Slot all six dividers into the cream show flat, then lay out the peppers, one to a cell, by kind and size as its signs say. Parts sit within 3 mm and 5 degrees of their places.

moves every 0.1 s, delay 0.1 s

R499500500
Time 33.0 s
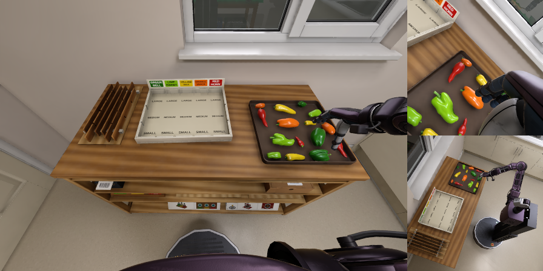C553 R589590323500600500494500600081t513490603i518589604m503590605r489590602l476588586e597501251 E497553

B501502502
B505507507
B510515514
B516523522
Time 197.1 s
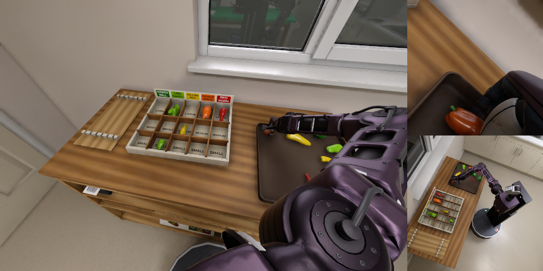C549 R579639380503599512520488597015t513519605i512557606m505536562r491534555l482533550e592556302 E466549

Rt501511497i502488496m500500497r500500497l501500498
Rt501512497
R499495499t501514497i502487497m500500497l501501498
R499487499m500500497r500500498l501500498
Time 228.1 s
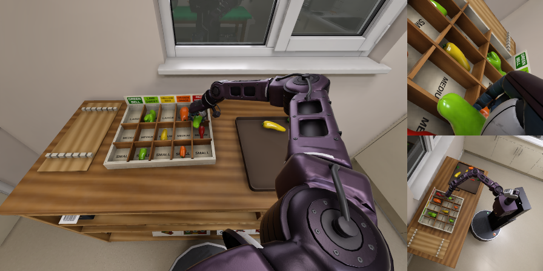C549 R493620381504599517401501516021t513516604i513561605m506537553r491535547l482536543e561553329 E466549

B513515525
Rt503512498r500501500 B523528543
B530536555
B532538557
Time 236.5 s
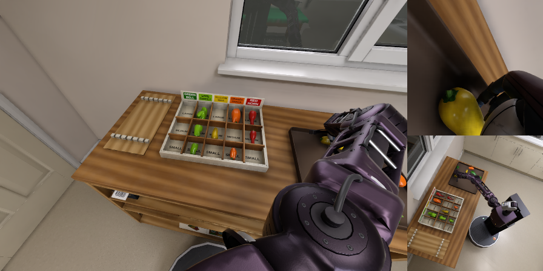C549 R646638363540589476550500586034t513507605i512571605m506536562r492534556l482533550e588558307 E466549

hold
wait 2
R498498497
hold
hold
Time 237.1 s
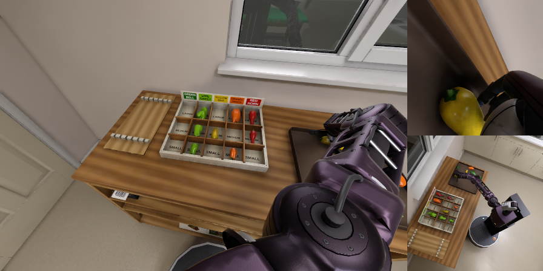C549 R646638362540589476550500586034t513507605i512571605m506536562r492534556l482533550e588558306 E466549

hold
Rt500505500i500495500
hold
Ri500495500
Rt500504500i500495500
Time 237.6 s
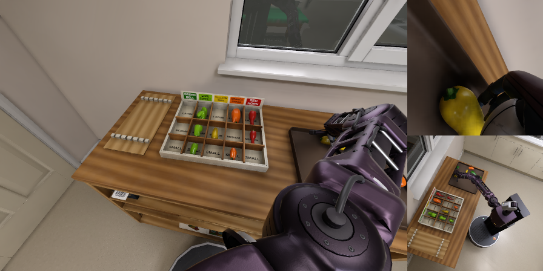C549 R646638362540589476551500586029t513510605i512568605m506536562r492534556l482533550e588558306 E466549

Rt500504500i500495500
Rt500504500i500495500
Rt500504500i501495500
Rt500504500i501495500
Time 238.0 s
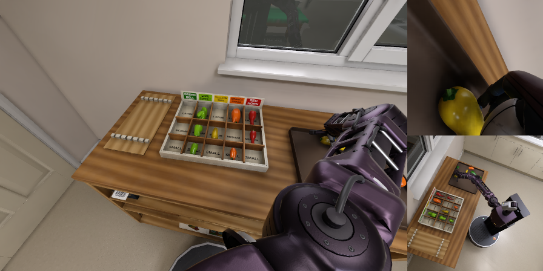C549 R646638362540589476550500586022t513515605i512562605m506536562r492534556l482533550e588558306 E466549

Rt500501500i500498500
Rt500506499i500494499m500500499r500500499l500500499
Rt501511498i501490498m500500497r500500497l501500498
Rt501512497i502489497
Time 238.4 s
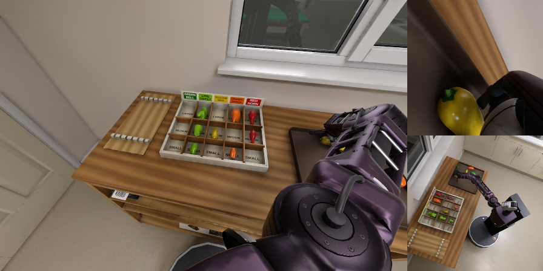C549 R646638362540589476550500586020t513516605i513561605m506536562r492534556l482533550e588558306 E466549

R498497498t501513497i502487497m500500497l501500498
R497489498m500500497r500500498l501500498
R497480498r500500498
R496468498m500500497r500500498l500500498
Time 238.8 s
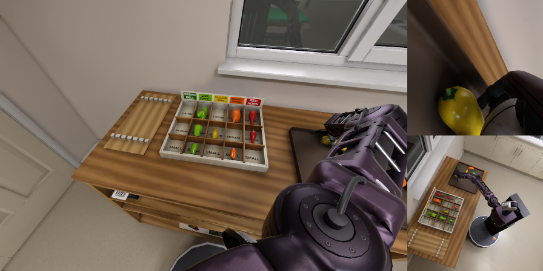C549 R646637362540588476550500586018t513517604i513559605m506536558r492533553l483533547e590557304 E466549

R493459500500498500500
R480462504500492500500m500500497r500500498l500500498
R465473510500485500500e510487482
R449486516500479500500
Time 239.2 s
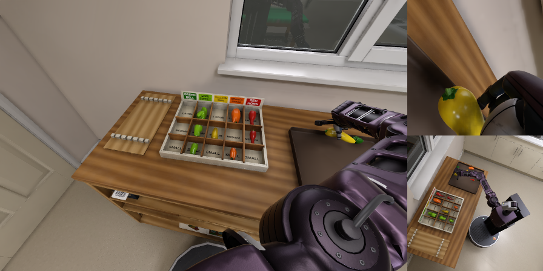C549 R642623363541589478547500588018t513517604i513559605m506536555r492533551l482533545e598555292 E466549

R438496519500475500500m500501499r500501498l500501499
R434500520500472500500
R434501520500471500500
R434502520500472501500
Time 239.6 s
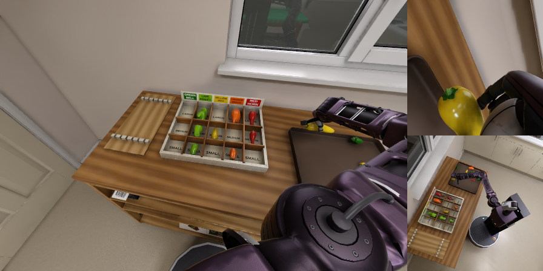C549 R620620371546588493515500599018t513518604i513559605m506537553r492534548l482534544e599552289 E466549

R434502520499472501500
R434502520500472500500
R435501520500472500500
R435502520500472501500
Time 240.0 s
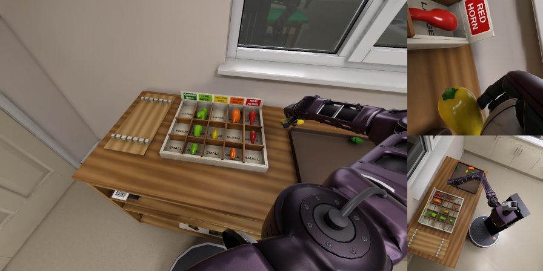C549 R594621380545588511475500597018t513518604i513559605m506537553r492534548l482534544e597552294 E466549

R435501520500472501500
R436501520500472500500
R437501520500472500500
R436501520500472501500
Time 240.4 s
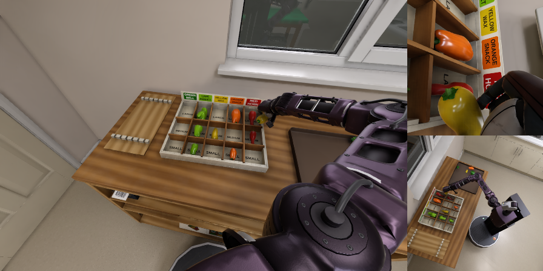C549 R568621389537589528440501580018t513518604i513559605m506537553r492534548l482534544e591553303 E466549

R437501520500472501500
R437500520500472500500
R437500521501472500500
R442500518501474500500
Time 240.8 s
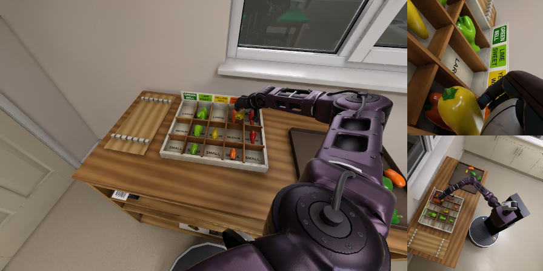C549 R542622398523589539414500551018t513518604i513559605m506537553r492534548l482534544e580556316 E466549

R449500515501477500500
R463500510500484500500
R476500506500489500500
R489499502
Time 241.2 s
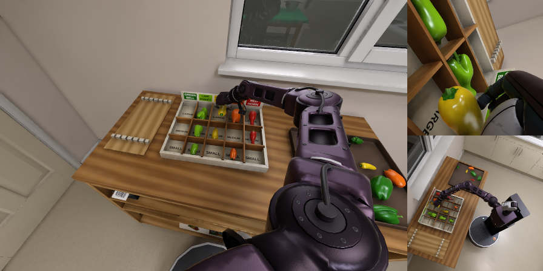C549 R521623405510589545402500522018t513518604i513559605m506537553r492534548l482534544e566561325 E466549

hold
hold
hold
Rt502512498i501488497r500501499l500501499
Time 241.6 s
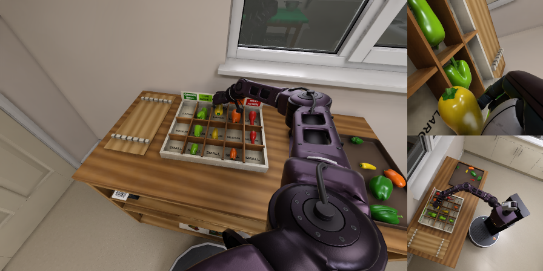C549 R518623406508589545401500517018t513518604i513559605m506537553r492534548l482534544e563563326 E466549

hold
R501499499
hold
R501499499t500512498r499501500
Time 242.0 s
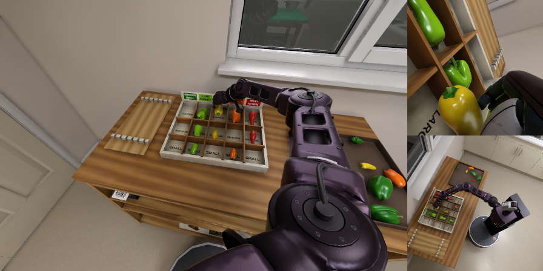C549 R518623406508589545401500517018t515517604i513559605m506537553r492535547l482535543e563563326 E466549

hold
hold
hold
R499501499500498500500
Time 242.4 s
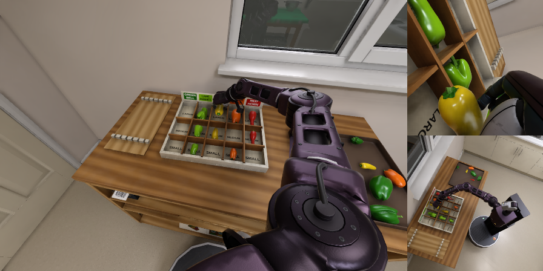C549 R519623406508589545401500517018t514517605i513559605m506537553r491536547l482535543e563563326 E466549

R499503499500495500500
R499508499500492500500
R499512499501491500500
R499515499500493500500e489510503
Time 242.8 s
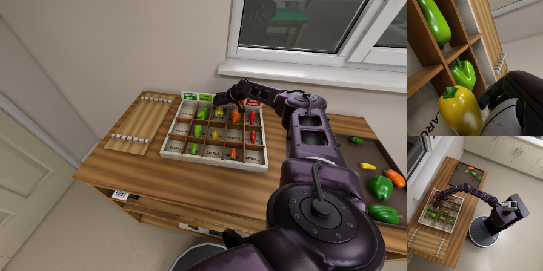C549 R518625406504589546400500509018t514517605i513559605m506537553r491536547l482535543e561565326 E466549

R499517499500497500500e490509503
R499518499
R500519498
R500515498
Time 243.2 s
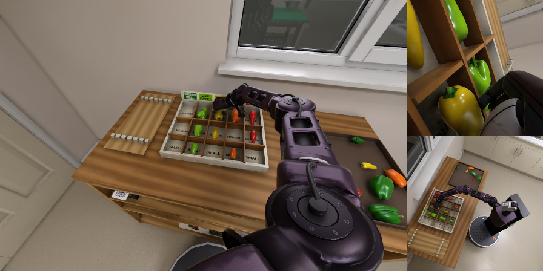C549 R518632406502589546400500505018t514517605i513559605m506537553r491536547l482535543e558568327 E466549

R499511499
R500506499
Rt499512497
hold
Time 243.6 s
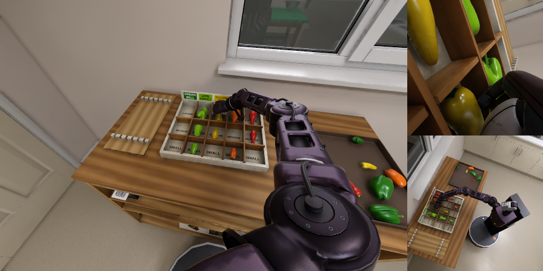C549 R518636406502589546400500505018t514517604i513559605m506537553r491536547l482535543e555572327 E466549

hold
R499498498t500506499i501494499
R499497499t501500500i500499500
Rt501498500i500502500
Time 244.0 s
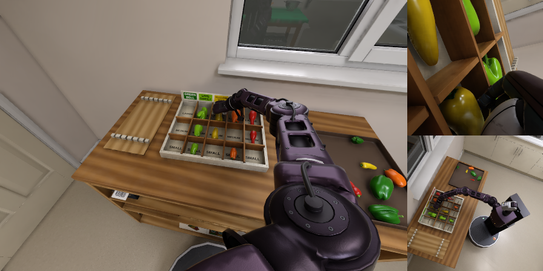C549 R518636406502589546400500505019t513517604i513559605m506537553r491536547l482535543e555572327 E466549

R500497499t501496500i500504500
R500496498t500496500i500506500m500499502r500500501l500500501
R500493498t499496500i500505500m500500505r500499504l501498502
R499487498t499498500m500499506r500499503l500498504
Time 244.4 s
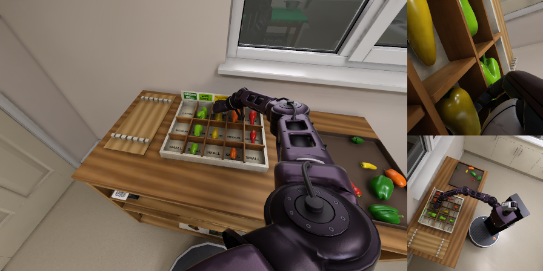C549 R518635406503589546400500505025t514513604i513565605m506537554r491536548l482535543e555571327 E466549

R499479499t499500500i500501500m500500505r500499505l500499503
R501470499499501500500m499500504r500499504l500500502
R505465498498504500500m499500503r500499504l500501503
R517469497495513501500r500500502
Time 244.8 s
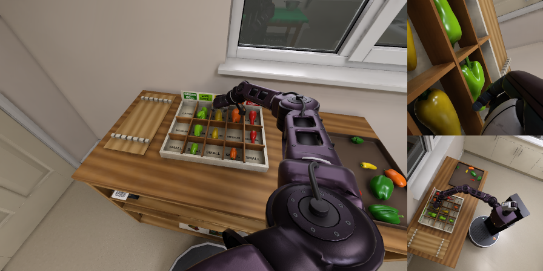C549 R519626406503589545400500506027t513512604i513566605m505537561r491534553l482533547e559567327 E466549

R530479495492522502500l500500501
R541489495489529503500r500500501l501500501e522481490
R545495494488531504500
R547497494488533506500
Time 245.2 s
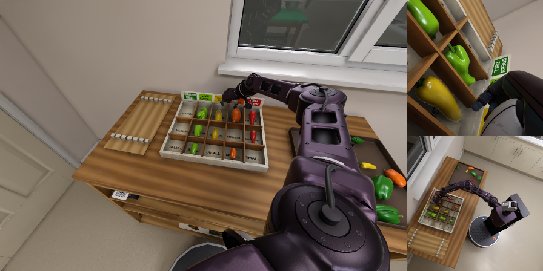C549 R532619405513594532407500537027t513512604i513566605m505536562r491534555l482534549e567559324 E466549

R548499494489534508500l500499501
R549499494490534509500
R548499494491533510500
R546499493492532510500
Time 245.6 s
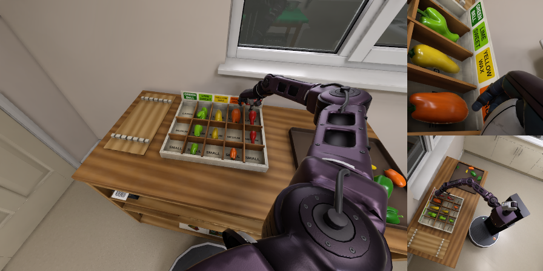C549 R552619402512599511434499575027t513512604i513566605m505536562r491534556l482533550e575556319 E466549

R541499494494529509500
R529499495496521507500
R518499497498513505500
R508499498499506502500
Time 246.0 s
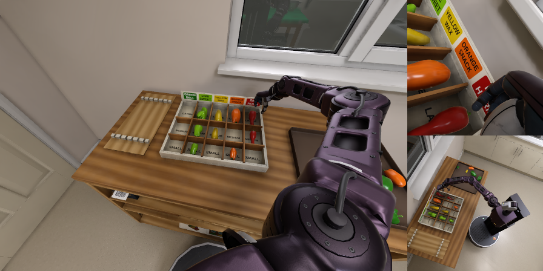C549 R567619400500600500466500594027t513512604i513566605m505536562r491534556l482533550e581555315 E466549

hold
hold
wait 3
R497499499
hold
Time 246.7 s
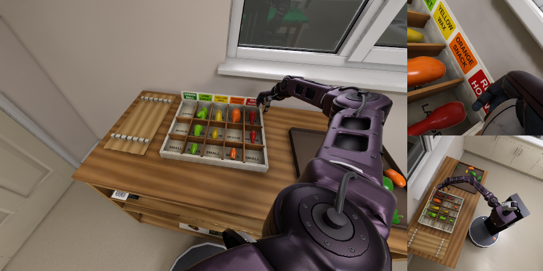C549 R568619400500600500468500595027t513512604i513566605m505536562r491534556l482533550e581555314 E466549

hold
hold
B500500499
B499499493
B499498481
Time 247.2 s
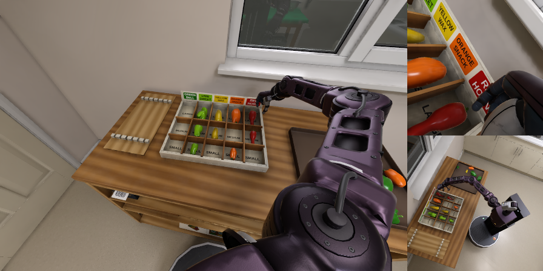C549 R568619400500600500468500595027t513512604i513566605m505536562r491534556l482533550e581555315 E466549

B498496467
B497494454
B496493444
B495492433
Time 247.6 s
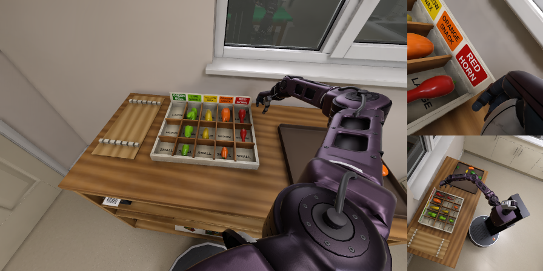C549 R568619400500600500468500595027t513512604i513566605m505536562r491534556l482533550e581555314 E466549

B494491427
B494491423
B494491422
R499499498 B495491422
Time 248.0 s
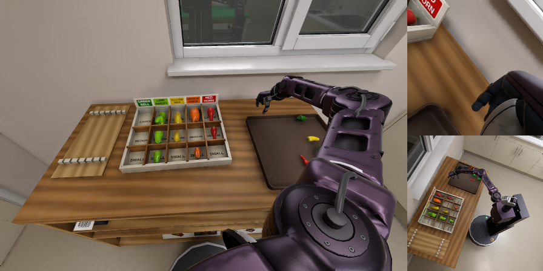C549 R568619400500600500468500595027t513512604i513566605m505536562r491534556l482533550e581555314 E466549

B495491426
B495492434
B496493442
B497494453
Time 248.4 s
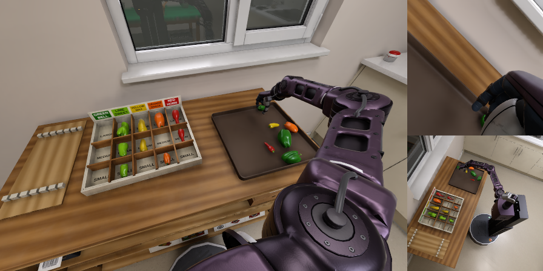C549 R568619399500600500468500595027t513512604i513566605m505536562r491534556l482533550e581555314 E466549

B498496465
B498497479
hold
hold
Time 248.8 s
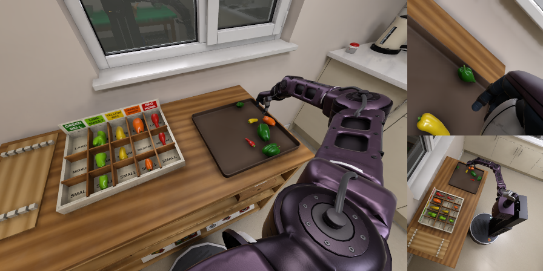C549 R567619399500600500468500595027t513512604i513566605m505536562r491534556l482533550e581555314 E466549

hold
hold
hold
R496506499500498500500t500502500i500498500
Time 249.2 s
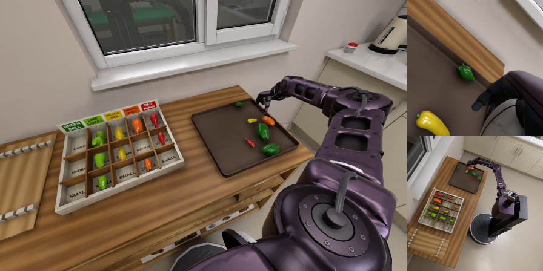C549 R568619399500600500468500595027t513512604i513566605m505536562r491534556l482533550e581555314 E466549

R492513500500497500500t500504500i500496500r500500499
R488524502500494500500t500501500i500499500
R486531502500493500500t500505500i500495500
R489532501501495500500t499500500i500501500
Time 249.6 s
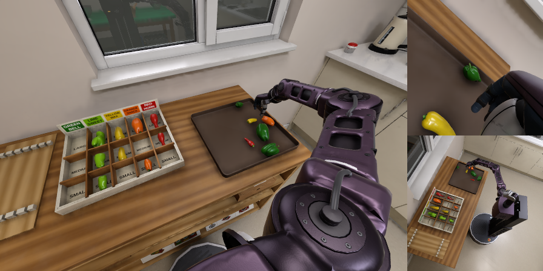C549 R565624400500600500464500593023t513514604i513564605m505536562r491534555l482533550e578557317 E466549

R494528500501497500500i500501500
R497522499r500500501
R499517499
R499510499t500499500
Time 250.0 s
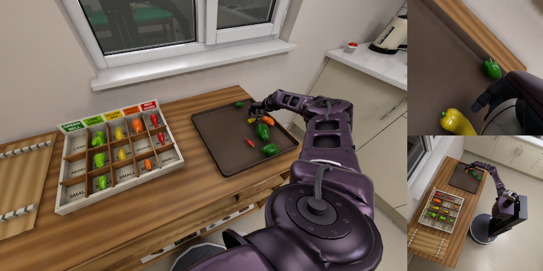C549 R562636401500600500459500591023t512515604i513565605m505536562r491534555l482533550e573564320 E466549

hold
hold
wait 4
R499498498
hold
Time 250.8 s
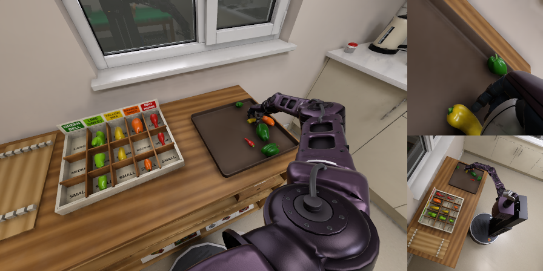C549 R562639401500600500459500591024t512514604i513565605m505536562r491533556l482533550e571566320 E466549

R500498499
hold
R499499499
Rt500505500i500495500
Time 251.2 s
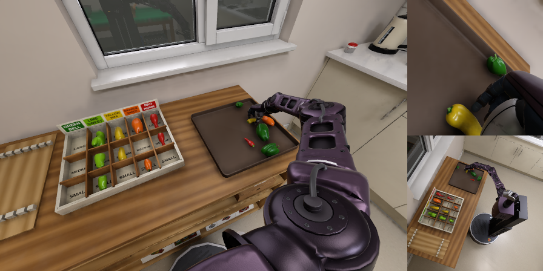C549 R563639401500600500459500591024t512514604i513565605m505536562r491533556l482533550e571566320 E466549

hold
Rt500505500i500495500
Rt500504500i499495500
Rt500504500i499495500
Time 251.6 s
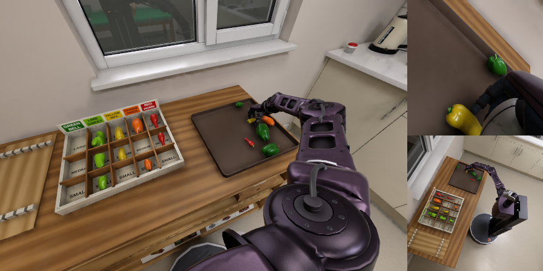C549 R563639401500600500459500591017t512518605i513560605m505536562r491533556l482533550e571566320 E466549

Rt500504500i500495500
Rt500504500i500494500
Rt500504500i501494500
Rt500500499i500498500
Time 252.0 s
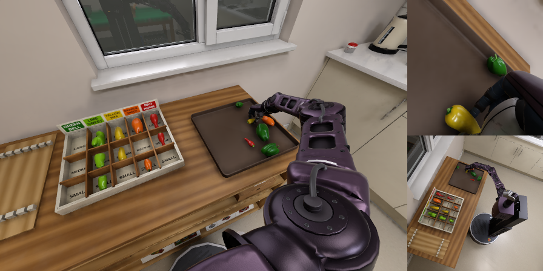C549 R563639401500600500459500591011t513522605i513555606m505536562r491533556l482533550e571566320 E466549

Rt501505499i501494498r500500499
Rt501510498i501490497m500500498r500500498l501500498
Rt501513497i502488496m501500497r500500497
R499494498
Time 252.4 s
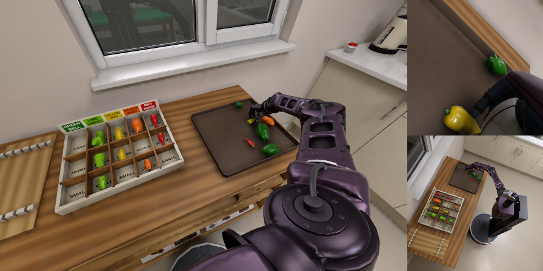C549 R563639401500600500459500591009t513523605i513553605m505536561r491533555l482533549e571566320 E466549

R499487498t501513496i502488496m500500497r500500498l501500498
R499475498r500500498
R498462498m500500497r500500498l500500498
R490460494500497500500
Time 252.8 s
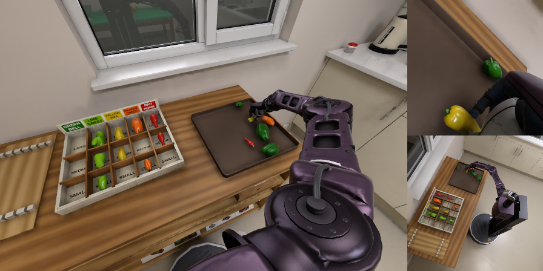C549 R563634401500600501459500591008t513524604i513553605m505536558r492533552l483533547e574563319 E466549

R477466486500492500500m500500497r500500498l500500498
R462479478500487500500
R449489471500484500500
R443497468500482500500m500501498r500501498l500501499
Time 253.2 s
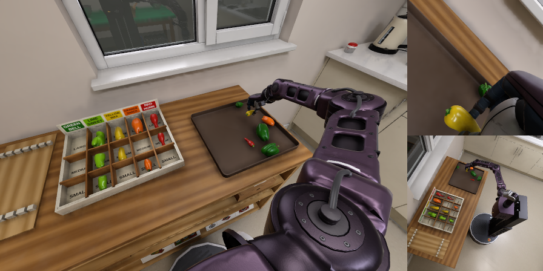C549 R554621396500600501450499587008t513524604i513553605m505537555r492533550l482533545e581556315 E466549

R440499466500481500500
R441501467499481501500e496498505
R440501466499480501500e492498508
R440501466499480500500r500501499l500501499e488499511
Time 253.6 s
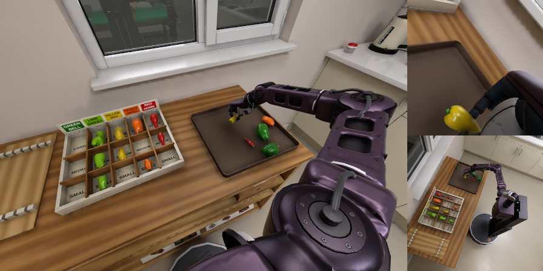C549 R531621383500600501430499571008t513524604i513553605m505537553r492534548l482534544e582555314 E466549

R441501466500481500500e485501513
R441501467500481500500
R441501467499481500500
R440501466499481500500
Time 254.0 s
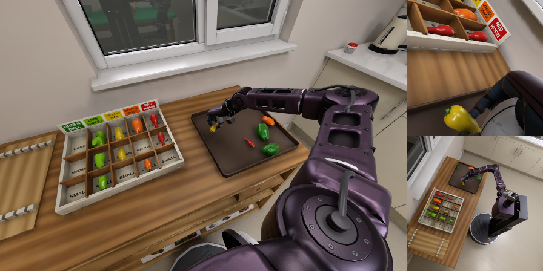C549 R507621370500600501413500550008t513524604i513553605m505538553r492535548l482535543e576555319 E466549

R441501467500481501500
R442500467500481501500e466501519
R442500467500481500500
R441500467500481500500
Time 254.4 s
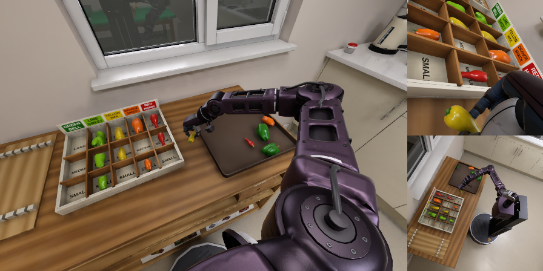C549 R484622357500600500403500524008t513524604i513553605m505538553r492535548l482535543e564556327 E466549

R442501467500481500500
R442501467500481500500
R441501466500481501500e446504510
R442501467500482501500e444505506
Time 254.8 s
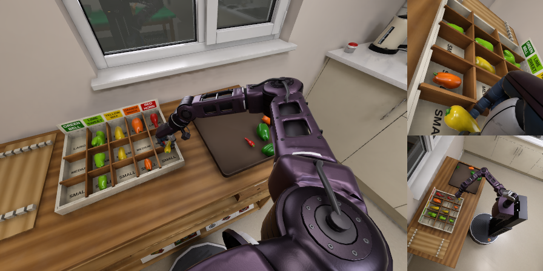C549 R460622344500600500400500497008t513524604i513553605m505538553r492535548l482535543e545558333 E466549

R442500467500482500500
R445500468500482500500
R449500470500483500500
R459500475500486501500
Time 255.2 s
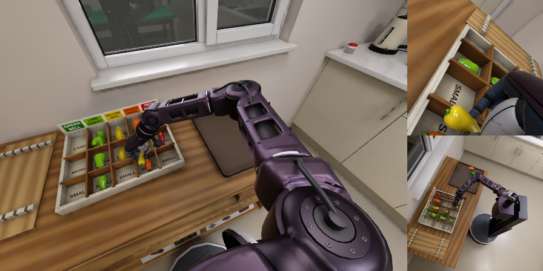C549 R437622331500600500404500472008t513524604i513553605m505538553r492535548l482535543e522561334 E466549

R470500482500491501500
R483500490500495501500
hold
hold
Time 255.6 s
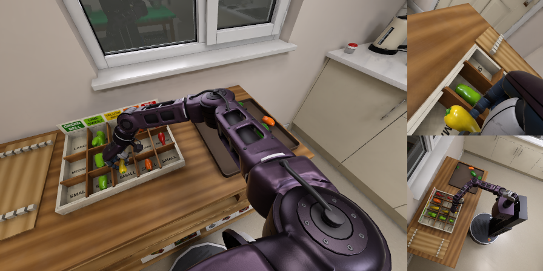C549 R424623323500600500409500458008t513524604i513553605m505538553r492535548l482535543e508564331 E466549

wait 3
R500500498
hold
R500500499
R500500499
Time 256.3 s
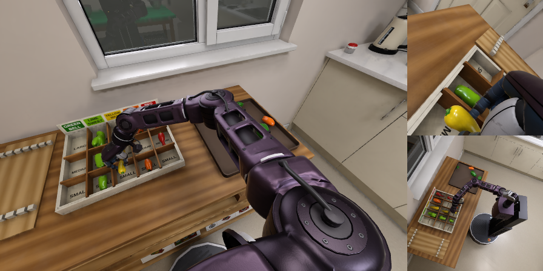C549 R423623323499600500410499457008t513524604i513553605m505538553r492535548l482535543e508565331 E466549

hold
hold
R500504499e498498500
R499509499501499499500e497503498
R499516499e496508497
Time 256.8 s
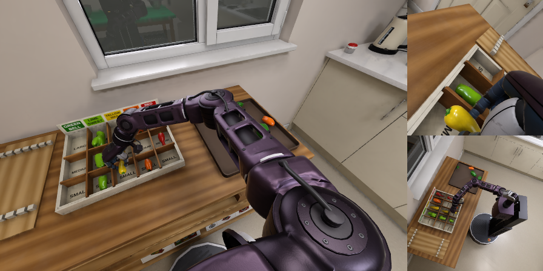C549 R423624323500600500410499457008t513524604i513553605m505538553r492535548l482535543e508565331 E466549

R499521499500499500500e496513496
R499524499500499500500
R499522499500499500500
R499518498500499500500
